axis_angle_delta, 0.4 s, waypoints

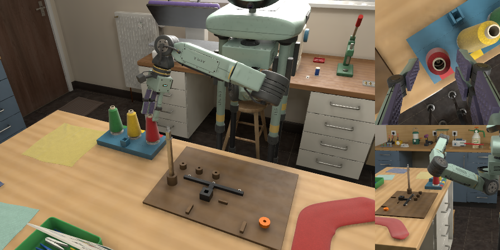R 600 -234 1047, 27 -19 -94, -54 -84 2, 51. Base. Camera 1388 294 1576, -76 -37 -53, -42 91 -3

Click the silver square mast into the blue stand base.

position: 4.1 3.8 6.0; rotation: 0.03 0.09 1.00 8.2; gripper: 3.2
base: 0.0 0.0 0.0
